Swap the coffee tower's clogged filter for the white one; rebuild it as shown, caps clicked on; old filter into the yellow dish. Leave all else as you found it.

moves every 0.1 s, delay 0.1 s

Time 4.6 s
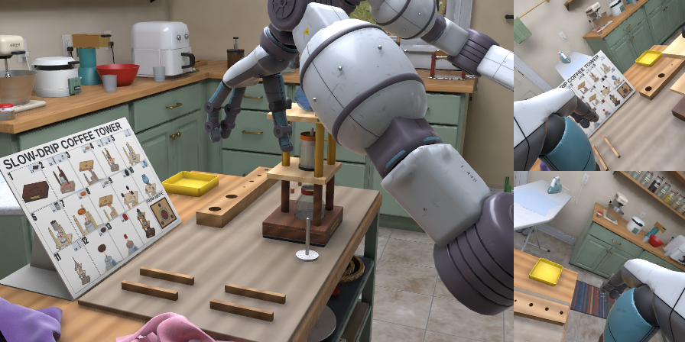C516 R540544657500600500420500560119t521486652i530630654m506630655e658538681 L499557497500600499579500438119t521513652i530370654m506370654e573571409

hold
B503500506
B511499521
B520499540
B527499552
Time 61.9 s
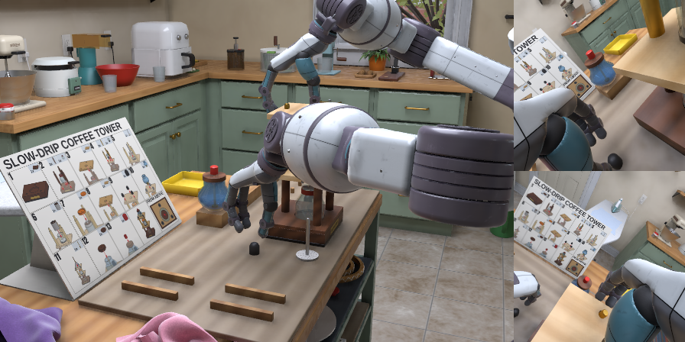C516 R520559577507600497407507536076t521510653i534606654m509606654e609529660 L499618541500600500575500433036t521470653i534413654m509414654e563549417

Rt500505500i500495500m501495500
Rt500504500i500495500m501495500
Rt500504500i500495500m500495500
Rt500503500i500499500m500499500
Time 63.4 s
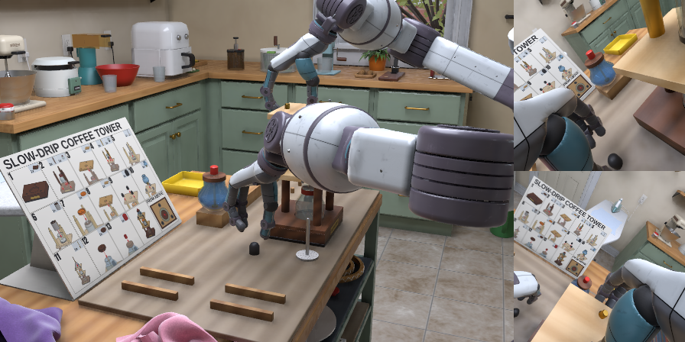C516 R520559577507600497407507536061t521517653i533599655m509599654e609529660 L499618541500600500575500433053t521487656i531393658m508433637e563549417

Lt500521496i492483495m501505470
Lm501503487
Lt500504499m500502492
Lm500501495
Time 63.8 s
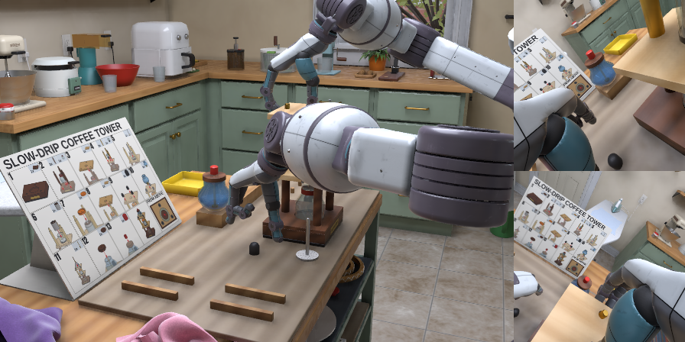C516 R520559577507600497407507536061t521517653i533599655m509599654e609529660 L499618541500600500575500433084t521513652i522371653m508446598e563549417

hold
hold
R500493500 L503492501500501500500t500499500i500508502
R500486500 L506482502500502500500t500496501i500512502
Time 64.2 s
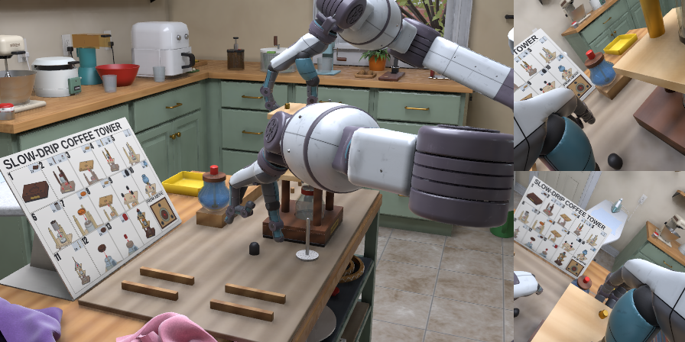C516 R520558577507600497407507536061t521517653i533599655m509599654e609529660 L499617541500600500574500433084t521513652i521372653m508446593e563548417

R501479500 L510468503500503500500t500492501i500514501
R501475501 L514458504500504500500t500490501i500512500
R497470506e504485495 L517451506500504500500t500489501i500510500e505490498
R491468513e505485496 L518449507500504499500t500489500i500510500
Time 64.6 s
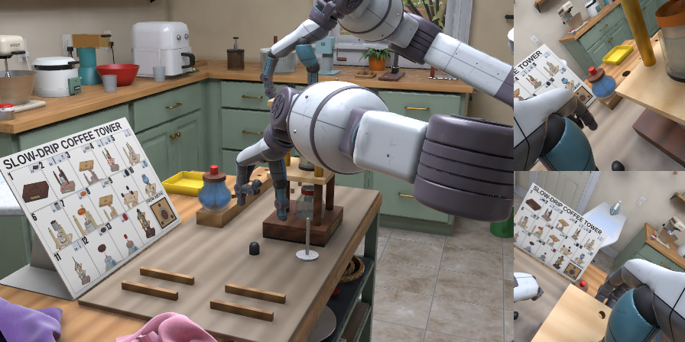C516 R520548578507600497407507536061t521517653i533599655m509599654e610525658 L504601542499600500571501429065t522503653i522389654m508446593e565545416

R483474527e505492501 L518449506500504499500t500489500i500506500
R476483539e505500506 L517448506500505500500t500489500i500506500
R471492547e504505508 L517448507500505500500t500490500i500504500
R471497548e503507508 L517448507500504499500t500495500i500508500m500500499
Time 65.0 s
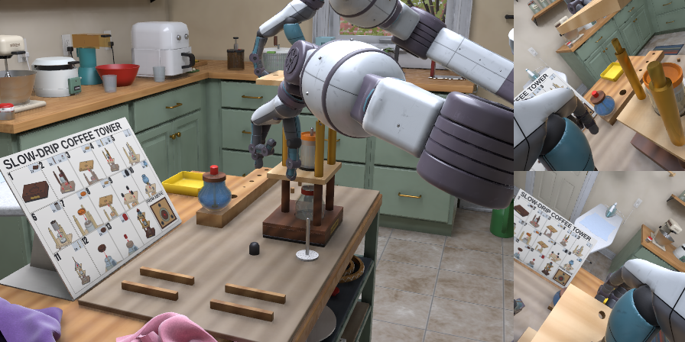C516 R512541590507600497407507536061t521517653i533599655m509599654e611523658 L511582544499600500567501426049t522491653i522397654m508446593e566540416

R472509546e502512510 L518448507500504499500t500501500i500501500
R474521542e501518512 L518449507499505499500t499500500
R478533536e501522514 L520450513499505499500t500498500i500501500
R481542531e501526515 L521455521500506500500t500496500i500499500
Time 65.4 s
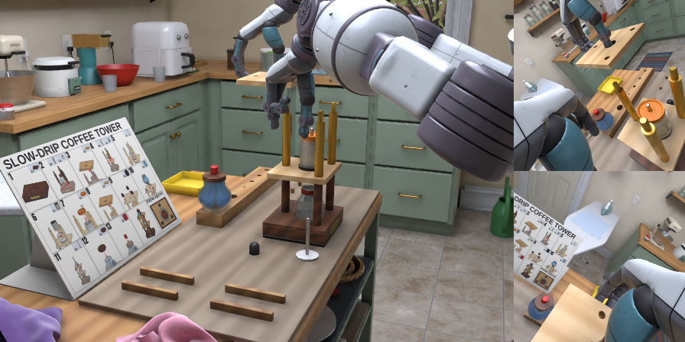C516 R501546608507600497407508536061t521517653i533599655m509599654e611527662 L518560547500600500562500421046t521489653i522399654m508446593e567532419

R484548526e501528515 L523466532500506500500
R486550523e501528514 L524479540500506499500
R487550520e502527513 L522493544500505499500
R487550521e502528512 L518503543500504500500
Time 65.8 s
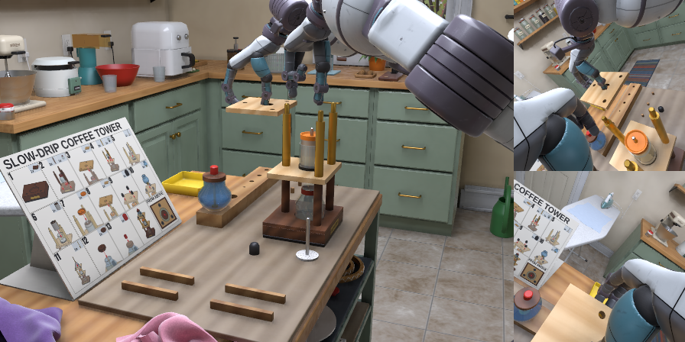C516 R494568620507600498407507536061t521517653i533599655m509599654e611541668 L529548564500600500555500416042t522485653i522399654m508446593e564518431

R487551520e501527510 L513507533500503500500e493491517
R487550520e501527509 L508505522501502500500e494493515
R487549520e502526508 L504502510
R488548520t500519498m500491499e502526507
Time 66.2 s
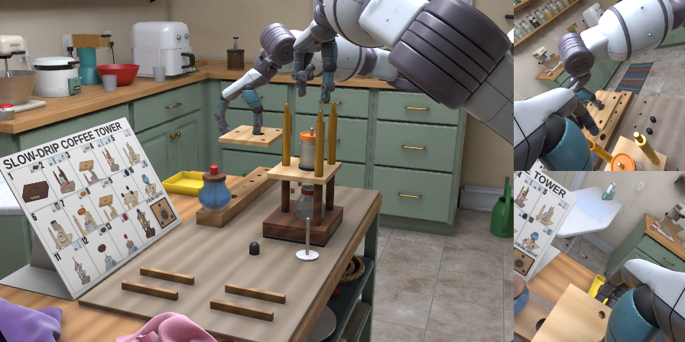C516 R488589628507600497407507536061t521517653i533599655m509599654e611552672 L533550574500600500552500414042t522485653i522399654m508446593e562513438

R489550519e500527505
R489548517e499526503
R492544512e499523502
R496539507e501520503
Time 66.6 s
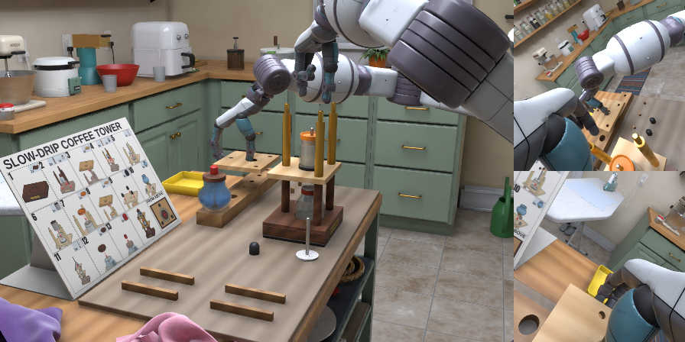C516 R484609635507600497407508537061t520517653i533598655m509599655e611563673 L533550574500600500552500415042t522485653i522399654m508446593e562514438

R499530502e501515502
R500523500e502512502
R500514500e501507501
R501512500
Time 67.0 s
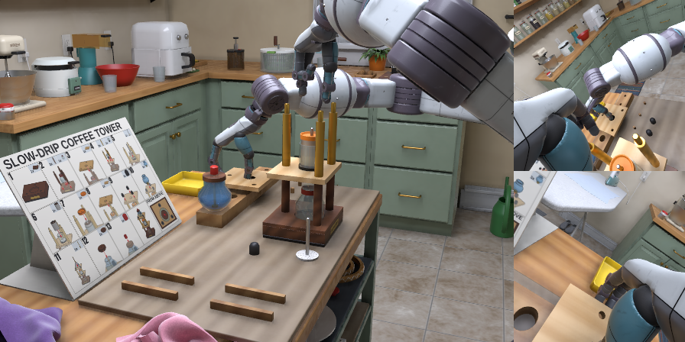C516 R483619636506600497407507537061t520517653i533598655m509599655e611567674 L533550574500600500552500415042t522485653i522399654m508446593e562514438

R500506500
hold
hold
hold
R500501500t501515498i500492499m500493498 L499507500
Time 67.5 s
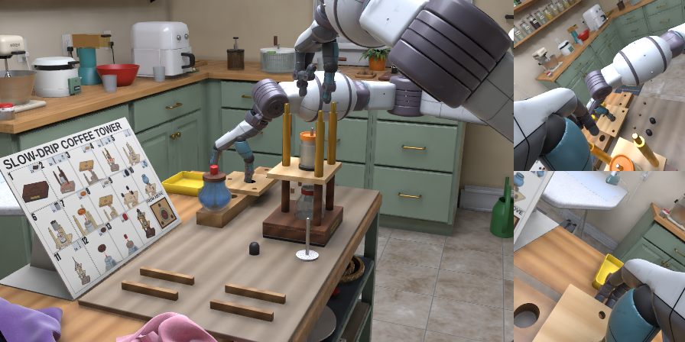C516 R483621636507600497407507537061t520517653i533598655m509599655e611569674 L533550574500600500552500415042t522485653i522399654m508446593e562514438

R500500500t500505500i500497500m500498500 L498514499500501500500
Rt500499500i500501500m500501500 L498521499
R500499499 L499525499
R500495500t500499500i500501500m500501500 L500527499
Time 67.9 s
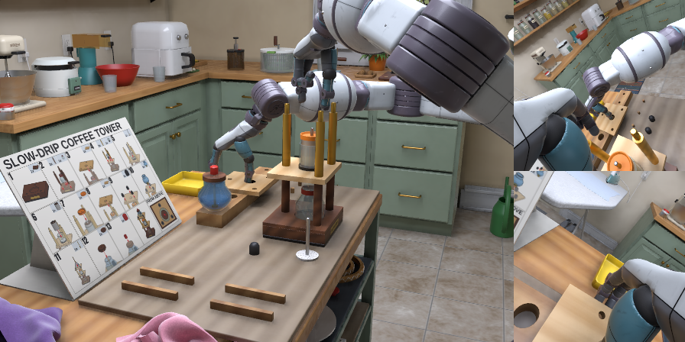C516 R483621636507600497407507537064t520516653i533600655m509600655e611569674 L533556574500600500551500414042t522485653i522399654m508446593e561516437

R500489500i500501500m500501500 L500527500
R500481500t500497500i500503500m500503500 L500527500
R500477499t500494500i500506500m500506500 L500527500e495511499
R500480500t501494500i500506500 L500522500
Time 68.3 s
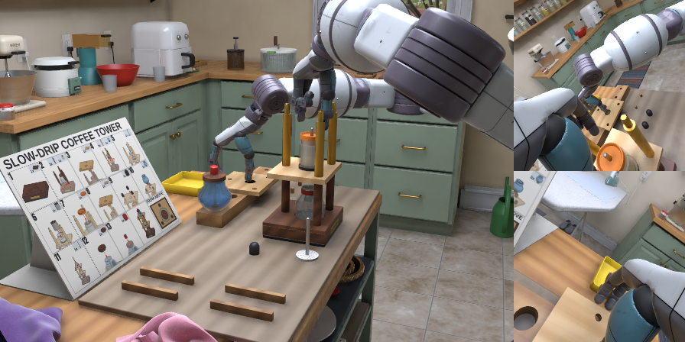C516 R483617636506600497407507537066t520515653i533601655m509601655e611567674 L532566573500600500551500414042t522485653i522399654m508446593e560519436

R500486500 L499516500
R500493500t501499500 L500508500
hold
hold
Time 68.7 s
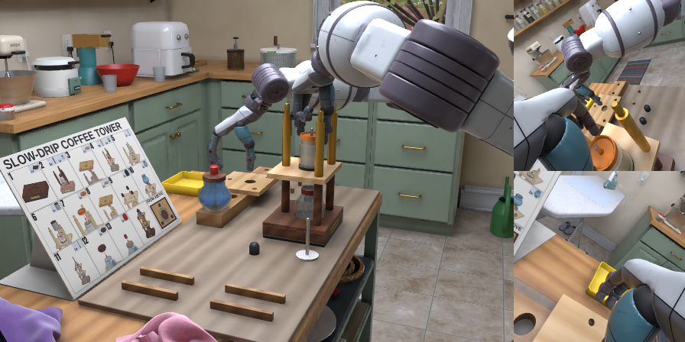C516 R483611636507600497407507537077t521509653i533607655m509607655e611564673 L533574573500600500551500414042t522485653i522399654m508446593e559522436

hold
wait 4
Lt500497500i500504500
Lt500496500i500505500
Lt500496500i500505500
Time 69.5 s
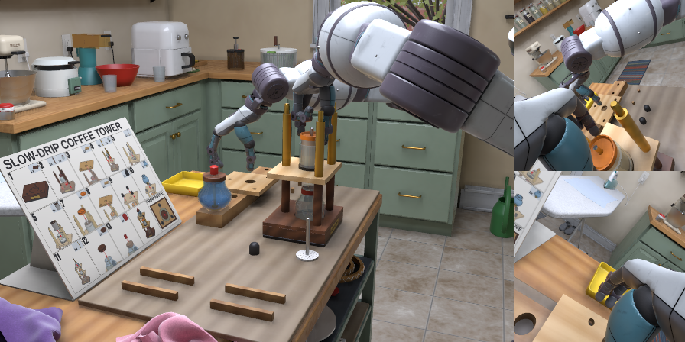C516 R483611636507600497407507537077t521509653i533607655m509607655e611564673 L533573573500600500551500414039t522483653i522402654m508446593e559522436

Lt500496500i500505500
Lt500496500i500505500
Lt500496500i500505500
Lt500496500i500505500
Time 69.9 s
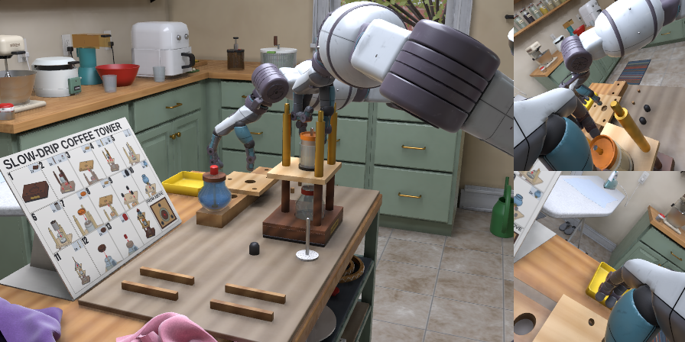C516 R483611636507600497407507537077t521509653i533607655m509607655e611564673 L533573573500600500551500414031t521478654i522407655m508446592e559522436

Lt500496500i499500500
Lt500498500i500503500
Lt501495499i501506499m500500497
Lt500492499i501510499m500500496
hold
Lt500490499i501510499m500500496
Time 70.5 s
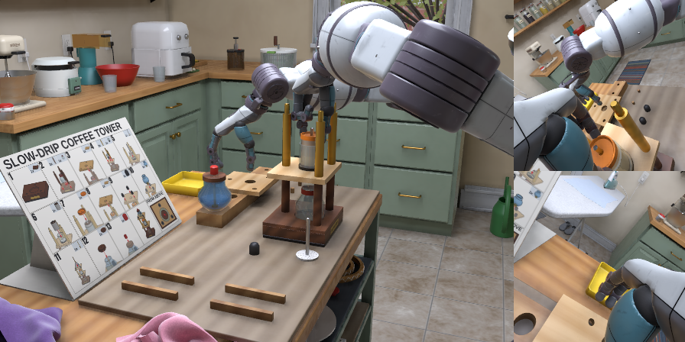C516 R483611636507600497407507537077t521509653i533607655m509607655e611564673 L533573573500600500551500414029t521477653i522409655m508446589e559522436

Lm500500496
hold
Lm501500496
hold
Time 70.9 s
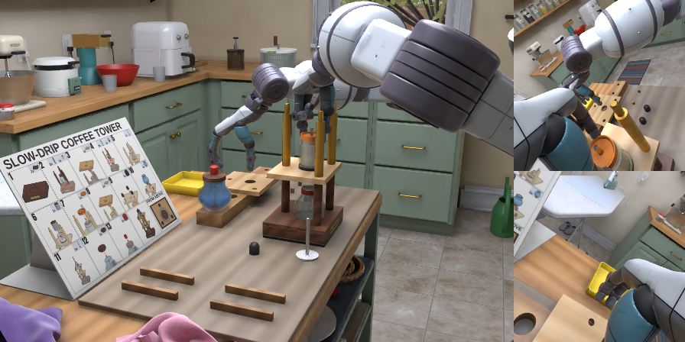C516 R483611636507600497407507537077t521509653i533607655m509607655e611564673 L533573573500600500551500414029t521477654i522409655m508446585e559522436

R502497498500499500500t500503500i500497500m500496500 L500496500m500500496
R505491494500498500500t500505500i500495500m500495500e504494503 L500488500
R511482489500496501500m500495500e507488506 L500477500m500499497
R517472483500494501500t500504500i500495500m500495500 L501470500
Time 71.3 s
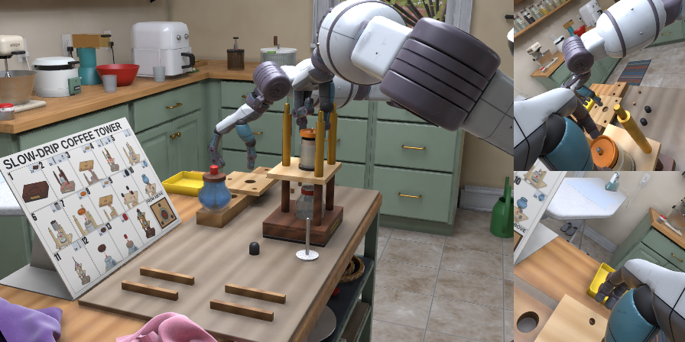C516 R485607633506600498406507534069t521513653i533602655m509602655e612562674 L532569573500600500551500414029t521477654i522409655m509445580e559520436

R522464480500492501500t500504500i500496500 L499462499
R524461477500491500500t500504500 L495456497
R524461476499491500500i500498500m500498499e510481506 L483460493e502493503
R523460476499491500500t500499500m500499500 L467473486e499502500
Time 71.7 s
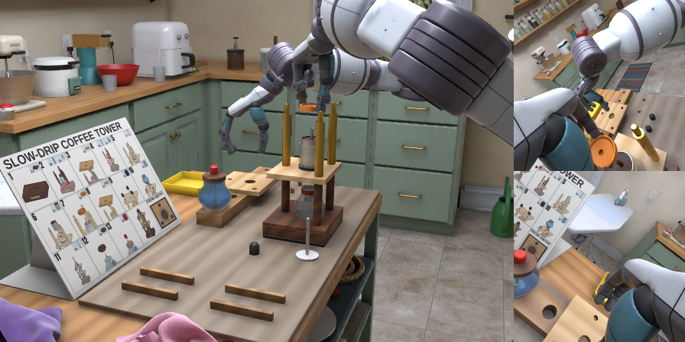C516 R495591624504600499403505522061t521517653i533599655m509599655e617555678 L530552572500600500551500414030t521477654i522409655m509445579e561516437

R524461477500491500500t500501500i500499500m500498500 L456494481e496511497
R524461475500491500500m500501500 L455514481e494516496
R524460475500491500500t500501500 L466532487e494518494
R524460476499491500500m500501500 L484544494e495519492
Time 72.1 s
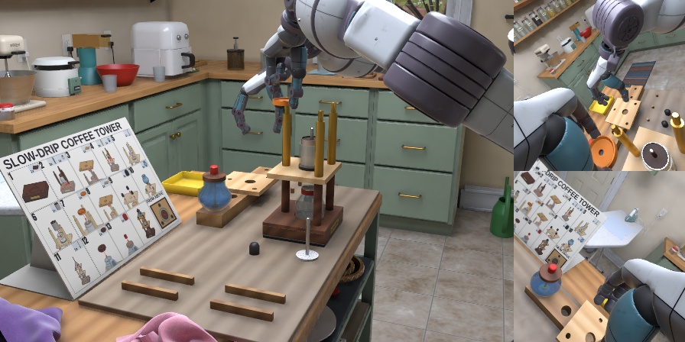C516 R505575614503600500400503509060t522518653i533598655m509598654e620547679 L513556565501600500551500414030t521477654i522409655m509445579e559522435

R525460476499491500500 L497549499e495519493
R526460476499491500500 L501549500
R527462474500490500500 L500547500
R528466472500490500500 L500546500
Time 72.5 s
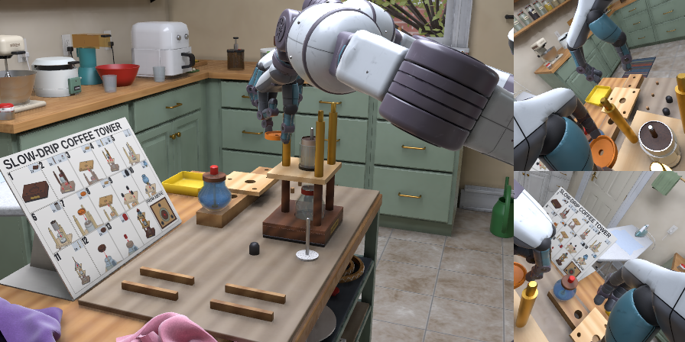C516 R516559604502600500400502496060t521518653i533598655m509599655e622540679 L512576565500600500551500414030t521477654i522409655m509445579e557529432

R531472469500490500500e504485498 L500540500
R533477467499490501500e505486499 L500532500
R534483466499490501500 L500522500
R533489468500491500500 L500515500
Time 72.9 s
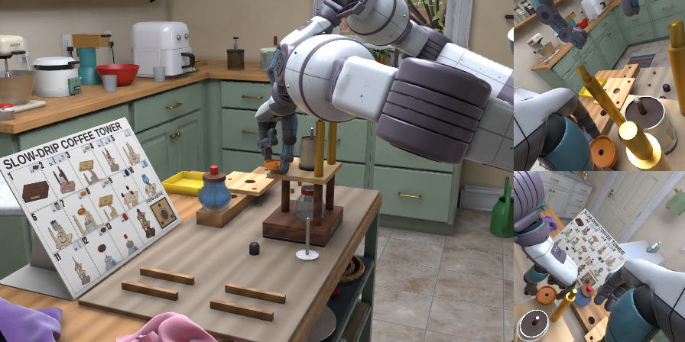C516 R529549591500600500402500482060t521518653i533598655m509599655e624535679 L512590565500600500551500414030t521477654i522409655m509445579e556533431

R528495473500493499500 L500509500499500500500
R519498480499495499500 L500504500
R511500488499497500500
hold
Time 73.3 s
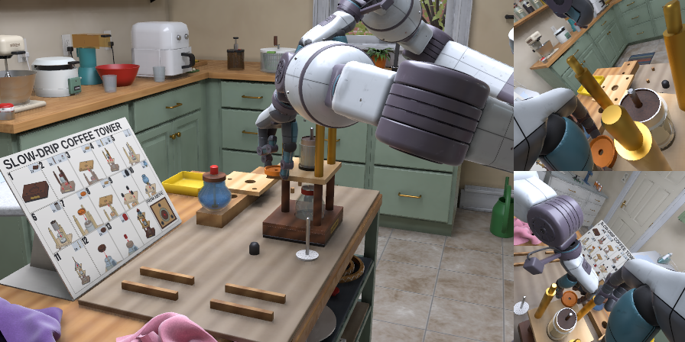C516 R538547583499600500403499474060t521518653i533598655m509599655e624535678 L512592565500600500551500414029t521477654i522409655m509445579e556533432

hold
hold
hold
hold
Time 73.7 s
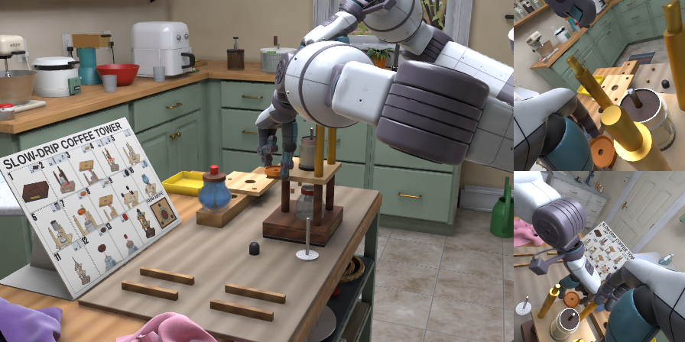C516 R538547582499600500404499474060t521518653i533598655m509599655e624535678 L512592565500600500551500414030t521477653i522409655m509445579e556533432

L500501500t501494499i501507499
L499500500t500499500i500502500
Lt500501500i500499500
hold
Lt500501500i500499500
Li500499500
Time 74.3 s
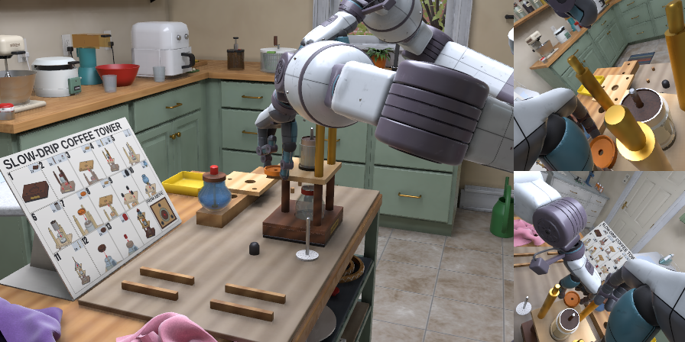C516 R538547582500600500403499474060t521518653i533598655m509599655e624535678 L512592565500600499551499414032t521479654i522407655m509445579e556533432

Lt500504500i500496500
L500499500t500507500i500492500m500501505
L499493500i500492500m500500507
R499500499 L497488498t500504500i500495500m500500507e501501498
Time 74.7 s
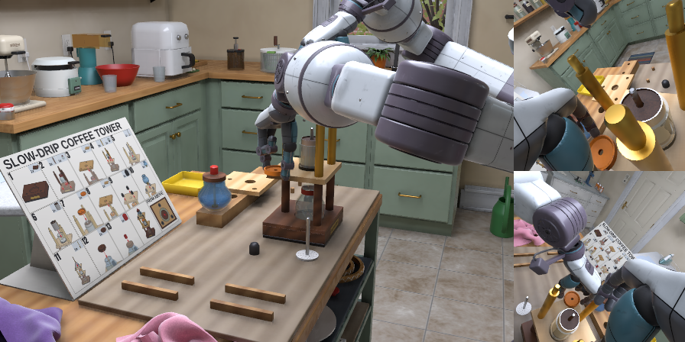C516 R538547582500600500403499474060t521518653i533598655m509599655e624535678 L512591565500600499551499414039t521483654i522402655m509445582e556533432

R495500492e495494493 L489487493t500501500m499500508
R490501485500500499500 L479491487m499500506
R486505478 L473494484m500500505
R484512477 L473498483
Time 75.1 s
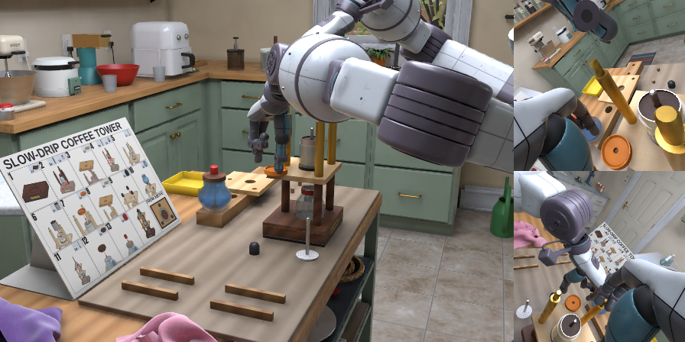C516 R536547578500600500403500474060t521518653i533598655m509599655e622533676 L506586561500600499551499414043t521486654i522399655m508445591e556533431

R489521484 L479499487
R496528494 L486499491
R501532501e500515506 L493499497
R501533502500500500500e501515507
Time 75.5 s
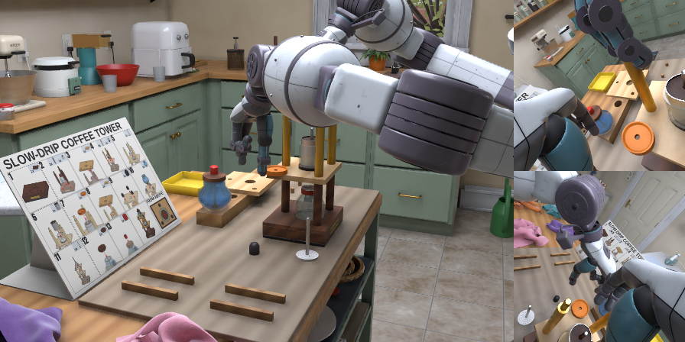C516 R532558572501600500404501474060t521518653i533598655m509599655e617538673 L498586556500600500551500414043t521486654i522399655m509445592e557535429

R500533500e500516506 L500500500
R500533499e501514506
R500528500e500515505
R500521500e500512504
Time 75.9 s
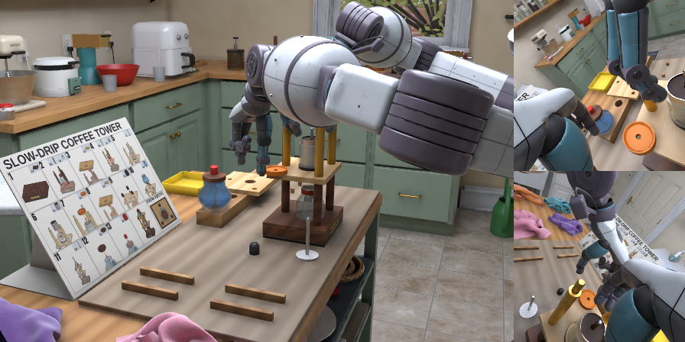C516 R532572572501600500403501474060t521518653i533598655m509599655e617544675 L498586556500600500551500414043t521486654i522399655m509445592e557535429

R501511500
R501504500
hold
hold
Rt500502500i500498500m500498500
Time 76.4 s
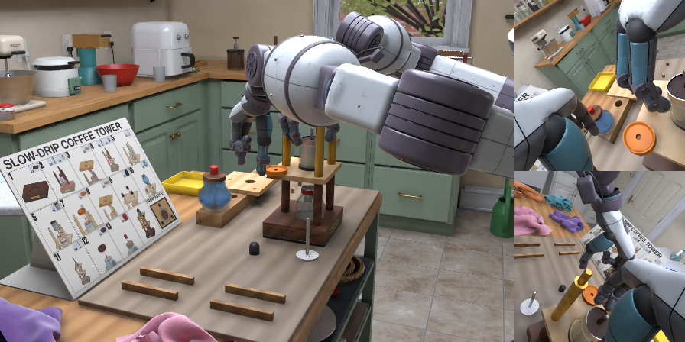C516 R532574572501600500403501474060t521518653i533598655m509599655e617546676 L498586556500600499551500414043t521486654i522399655m509445592e557535429

Rt500505500i500495500m500495500
Rm500495500
Rt500505500i500495500m500495500
Rt500504500i500495500m500495500
Rt500504500i500495500m500495500
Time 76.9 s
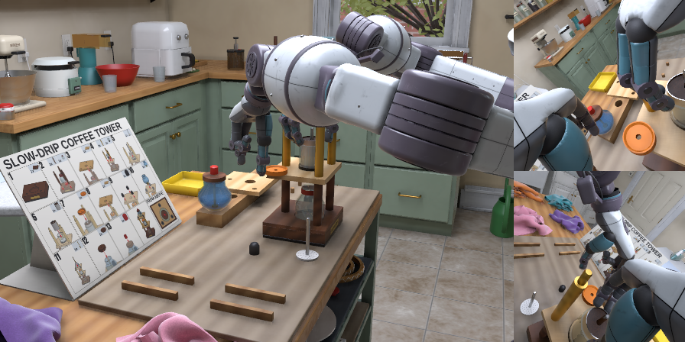C516 R532574572501600500403501474049t522523653i533592655m509593654e617546676 L498586556500600499551500414043t521486654i522399655m509445592e557535429

Rt500504500i500495500m500495500
Rt499500500i500495500m500501500
Rt500503499i500498499m500498499
Rt501509498i500497499m500496498
